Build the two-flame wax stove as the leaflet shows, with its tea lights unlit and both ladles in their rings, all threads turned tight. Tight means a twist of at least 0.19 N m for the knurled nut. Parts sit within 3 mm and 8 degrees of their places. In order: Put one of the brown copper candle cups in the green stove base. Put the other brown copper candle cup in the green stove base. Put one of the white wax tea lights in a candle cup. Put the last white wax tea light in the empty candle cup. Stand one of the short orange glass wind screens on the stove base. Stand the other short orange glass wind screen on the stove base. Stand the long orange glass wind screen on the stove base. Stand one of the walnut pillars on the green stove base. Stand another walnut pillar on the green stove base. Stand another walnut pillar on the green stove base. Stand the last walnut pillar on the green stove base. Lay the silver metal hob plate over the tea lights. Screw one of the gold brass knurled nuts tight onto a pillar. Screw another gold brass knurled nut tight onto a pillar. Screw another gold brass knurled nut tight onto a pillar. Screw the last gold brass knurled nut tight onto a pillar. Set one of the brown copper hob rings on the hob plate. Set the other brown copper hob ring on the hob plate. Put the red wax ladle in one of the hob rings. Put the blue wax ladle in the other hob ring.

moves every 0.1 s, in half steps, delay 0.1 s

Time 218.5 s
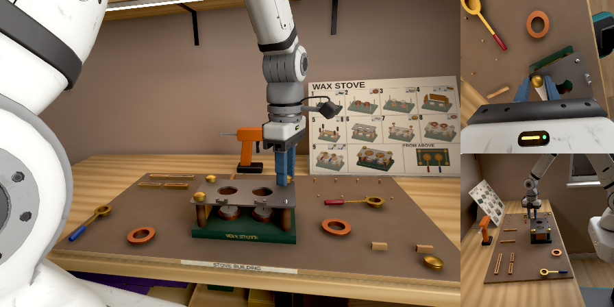C518 R527559384500600500465500406031e493431332

R500500500500382500500
R500500500500384500500
R500500500500382500500
R500500500500382500500
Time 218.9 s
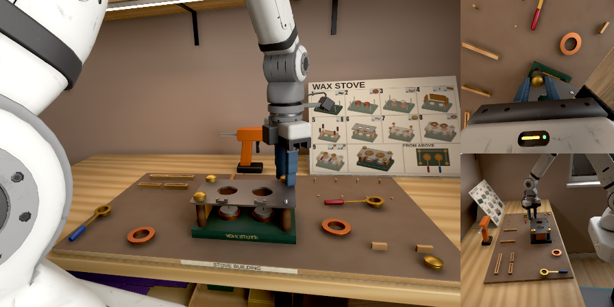C518 R527559384500600500541500409031e493431332

R500498500500382500500
R500498500500382500500
R500500500500382500500
R500500500500382500500
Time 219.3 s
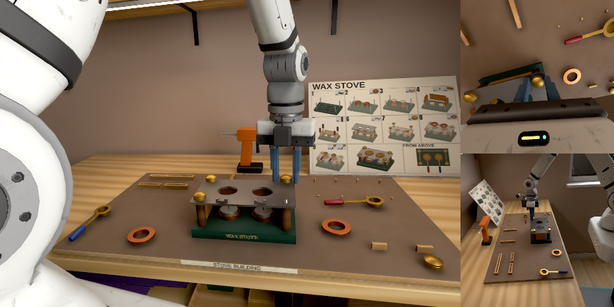C518 R527559384500600500599500485031e493431332

R500500498500384500500
R500500498500384500500
R500500500500382500500
R500498500500382500500
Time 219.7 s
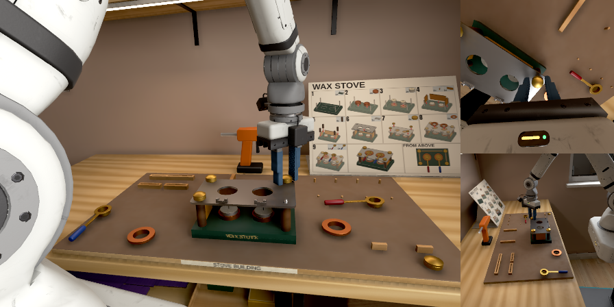C518 R527559384499600500574500567031e493431332

R500498500500382500500
R500500500500382500500
R500500500500382500500
R500500500500382500500
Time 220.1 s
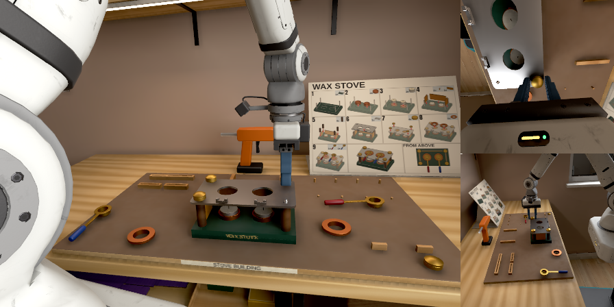C518 R527559384499600500506500600031e493431332

R500500500500390500469
R500500500500432500500
R500500500500476500500
hold
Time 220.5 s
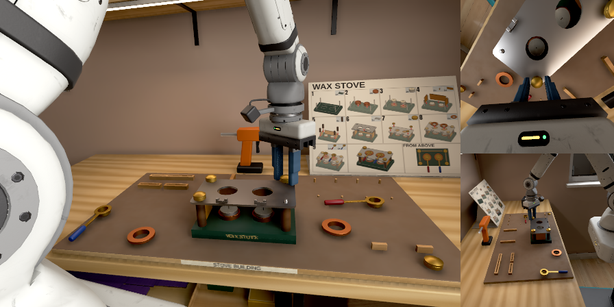C518 R527559384500600499436500577026e493431333

hold
hold
R500498500500508500500
R500500500500550500500
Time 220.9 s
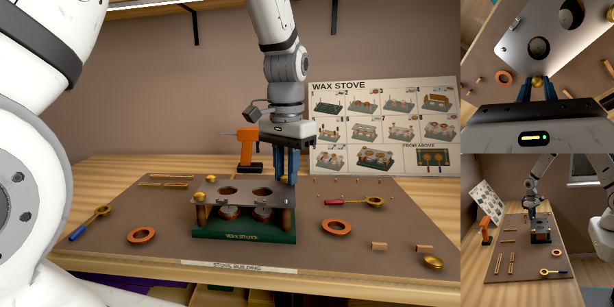C518 R527559384500600499436500577024e493431333

R500500500500594500500
R500500500500614500500
R500500500500618500500
R500500500500618498500
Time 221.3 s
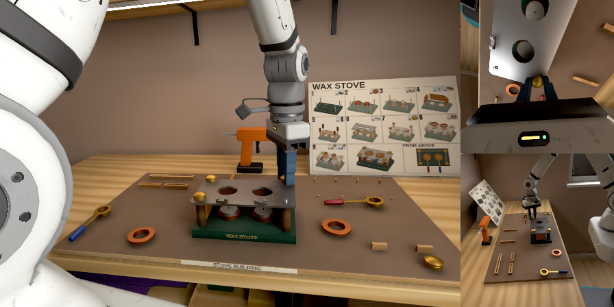C518 R527559384499600499489501599024e493431333

R500500500500618498500
R500500500500618500500
R500500500502618500500
R500500500500618500500
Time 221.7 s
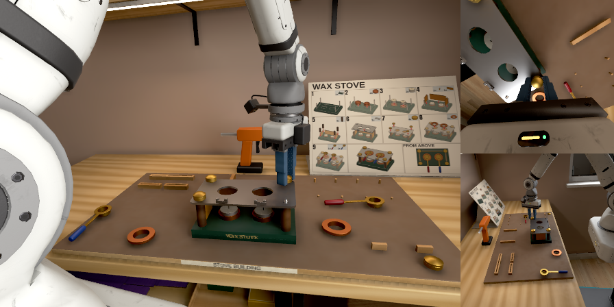C518 R527559384499600500578501563024e493431332

R500500500500618500500
R500500500500618500500
R500500500500618500500
R500500500500618500500
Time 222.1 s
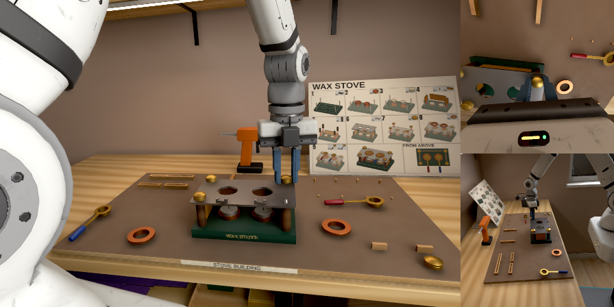C518 R527559384499600500600501490024e493431332

R500500500500618498500
R500500500500616498500
R500500500500616500500
R500500500500618500500
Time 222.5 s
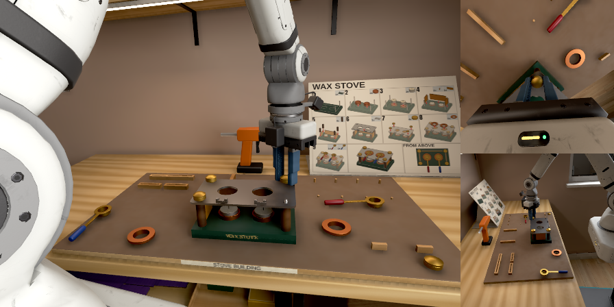C518 R527559384500600500546500411024e493431332

R500498500500618500500
R500498500500618500500
R500498500500618500500
R500500500500618500500
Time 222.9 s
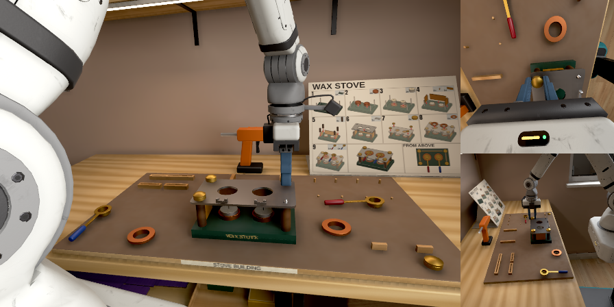C518 R527559384500600500471500404024e493431332

R500500500500618500500
R500498500500618500500
R500498500500618500500
R500498500500618500500
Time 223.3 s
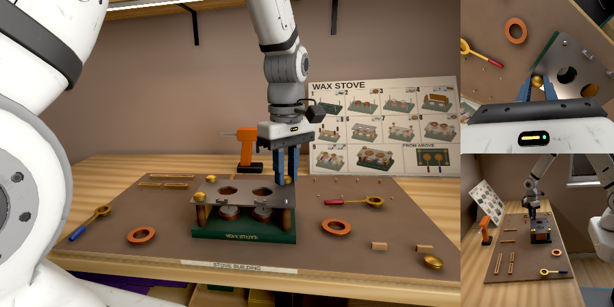C518 R527559384500600500407500463024e493431332

R500498500500610500510
R500498500500568500507
R500498500500524500500
hold
